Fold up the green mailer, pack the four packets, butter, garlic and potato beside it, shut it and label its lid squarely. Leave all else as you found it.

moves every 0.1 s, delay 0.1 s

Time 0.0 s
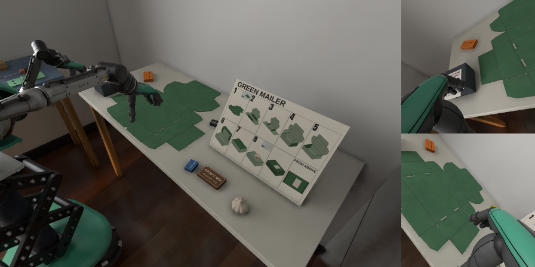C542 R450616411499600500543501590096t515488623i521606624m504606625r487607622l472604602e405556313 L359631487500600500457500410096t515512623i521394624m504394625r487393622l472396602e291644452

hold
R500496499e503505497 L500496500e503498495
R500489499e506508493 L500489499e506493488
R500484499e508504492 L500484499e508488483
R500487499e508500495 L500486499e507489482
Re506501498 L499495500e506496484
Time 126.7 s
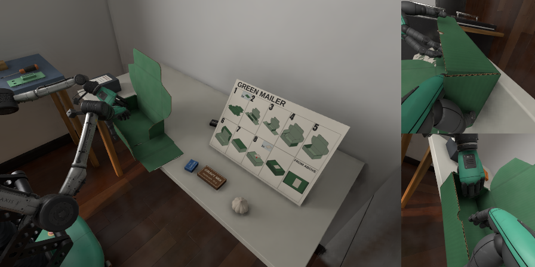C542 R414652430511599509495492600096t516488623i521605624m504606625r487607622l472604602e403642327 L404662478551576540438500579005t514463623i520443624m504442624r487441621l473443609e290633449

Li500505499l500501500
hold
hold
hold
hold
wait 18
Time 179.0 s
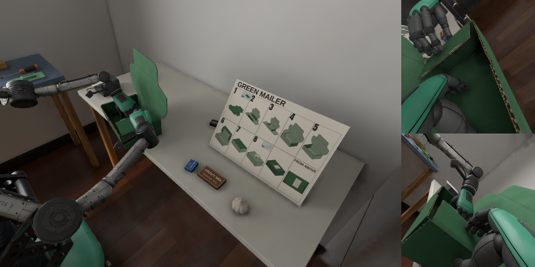C542 R437649428488581557455445570055t515511624i521581625m504582625r488583622l472584609e420624311 L416665458508599507426501567096t515512623i521400626m504394625r487394621l472395602e320621445

Ri500499501
Lm502502501
hold
R502503503498500499500t500503500i500496499m500498500r500497500l500497500
R501505506490498495500t500505500i500498499m500499500r500496500 Li502509502
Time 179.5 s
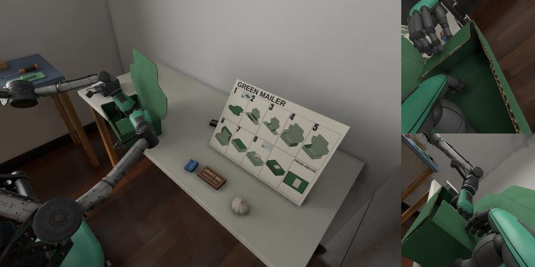C542 R437650428488582556455445570054t515512624i521582626m504581625r488582622l472584609e421623312 L416665458508599507426501567096t515512623i521400626m504394625r487394621l472395602e320621445

R501508509482497492500t501516499i499493499m500496500r500496500l500496500
R503509509480497491500t502527495i499486499m500493499l500498500
R503510508482498491500t502527493i499484498m500491498r500496500l500496500
R503510506486498492500t500515496i500489498m500496499
R502511506488498493500t499513497i500490498m500496500r500493500l500493500
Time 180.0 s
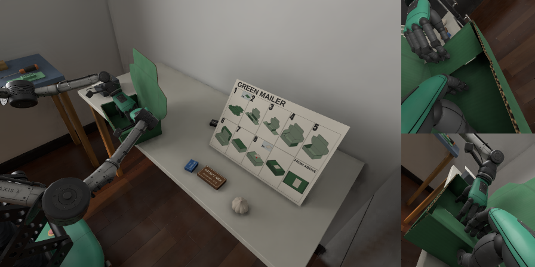C542 R438653430500596529445476580030t517528622i521573625m504573624r488576622l472578609e425615321 L416665458508599507426501567096t515512623i520401626m504394625r487394621l472395602e320621445

R501513506490499494500t498511498 Lm502502501
R501515505491500495500t498513497i500490499m500495500r500494500l500494500
R501515503493500496500t499515496 Li503508502
R501515502495499497500t501518495i500493499m500495499r500496500l500497500
R501515501496499498500t502518495i500493499m500496500r500497500l500497500 Lm502501501
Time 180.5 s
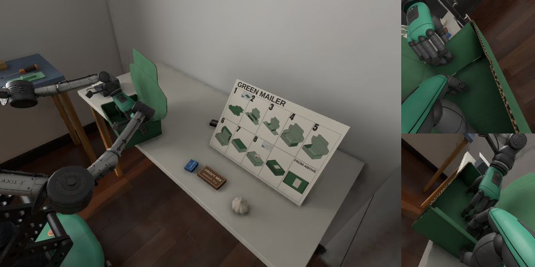C542 R439658429509598515443493582019t515532622i521565624m504567624r488568622l472570609e426613326 L416665458508599507426501567096t515512623i520401626m504394625r487394621l472395602e320621445

R501514501497500498500t502517495i500493499m500496500r500497500l500497500
R500514501497500498500t502517494i500491498m500496499r500497500l500497500 Li503507501
R501516501497499499500t503518494i499489497m500495499l500497500
R501518500497499500500t503520493r500496499 Li503507501
R502519499497500500500t503521492i499488497r500496499
